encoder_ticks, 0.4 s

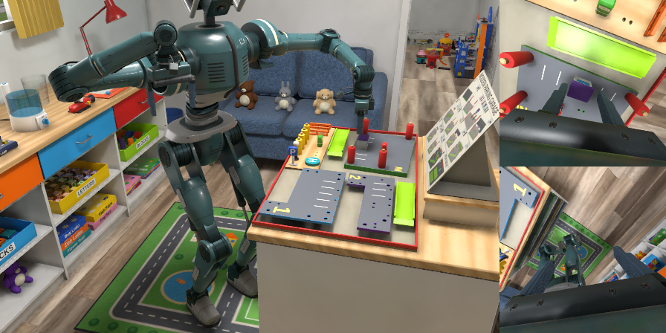R joints 139 86 -101 138 -58 112 -111, 239 -313 347, 0 -1 -100, -19 -98 1, 110. L joints 61 79 -74 107 -99 79 -117, 390 405 108, 1 -1 -100, -57 82 -1, 56. Torso joints 392. Base. Camera 1329 -993 800, -66 59 -46, 68 74 -3
3631,3025,894,3622,1387,3320,790,110,2742,2947,1204,3270,925,2947,716,56,392,0,0,2048

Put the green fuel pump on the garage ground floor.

3631,3025,894,3622,1387,3320,790,110,2707,3007,1209,3418,901,2931,1178,31,392,0,0,2048
